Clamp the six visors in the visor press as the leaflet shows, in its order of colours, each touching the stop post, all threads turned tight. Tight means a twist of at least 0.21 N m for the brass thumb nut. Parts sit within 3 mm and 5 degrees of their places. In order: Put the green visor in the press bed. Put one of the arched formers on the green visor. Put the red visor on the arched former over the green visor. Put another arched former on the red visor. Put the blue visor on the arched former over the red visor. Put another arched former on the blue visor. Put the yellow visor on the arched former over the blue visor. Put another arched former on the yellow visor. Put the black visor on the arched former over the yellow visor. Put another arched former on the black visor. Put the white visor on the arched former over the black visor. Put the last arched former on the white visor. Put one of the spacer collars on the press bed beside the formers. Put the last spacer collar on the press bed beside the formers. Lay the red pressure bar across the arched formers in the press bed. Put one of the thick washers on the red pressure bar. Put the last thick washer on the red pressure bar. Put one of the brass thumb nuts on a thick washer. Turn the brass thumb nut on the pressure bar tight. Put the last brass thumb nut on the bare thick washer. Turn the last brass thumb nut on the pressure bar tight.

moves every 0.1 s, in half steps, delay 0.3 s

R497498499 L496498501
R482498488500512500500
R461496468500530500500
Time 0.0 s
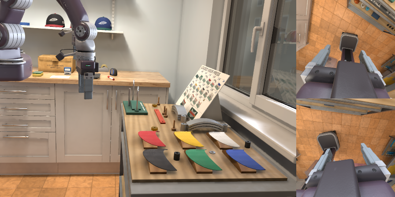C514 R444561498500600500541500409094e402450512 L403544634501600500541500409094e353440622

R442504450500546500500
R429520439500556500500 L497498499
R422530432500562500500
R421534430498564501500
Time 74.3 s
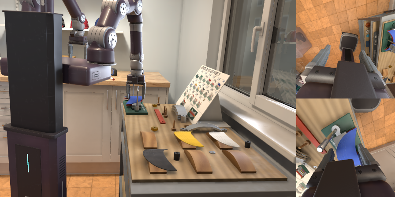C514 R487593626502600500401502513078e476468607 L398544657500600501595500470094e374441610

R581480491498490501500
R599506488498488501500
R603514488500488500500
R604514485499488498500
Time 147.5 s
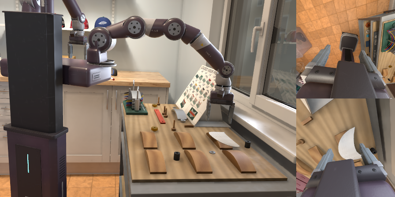C514 R582592536499600500599501485086e526495543 L398544656500600501595500470094e374441610

hold
hold
hold
R495524493
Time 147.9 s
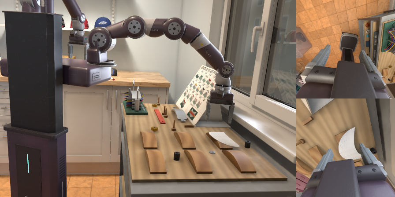C514 R582592536499600500599501485086e525495543 L398544656500600501595500470094e374441610

R493548490501502497500
R494552492
R498542497
R497532499
R497524499
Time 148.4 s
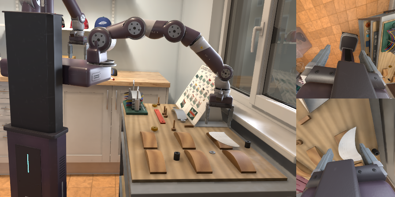C514 R582597535500600500599500484086e526498543 L398544656500600501595500470094e374441610

R497512499
hold
hold
R497498499500500500460
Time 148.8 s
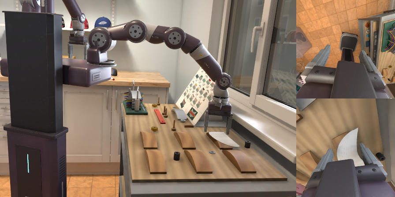C514 R582605535500600500599500484086e527505542 L398544656500600501595500470094e374441610

R497498499500500500460
R497498499500500500460
R497498499500500500490
R497498499500500500490
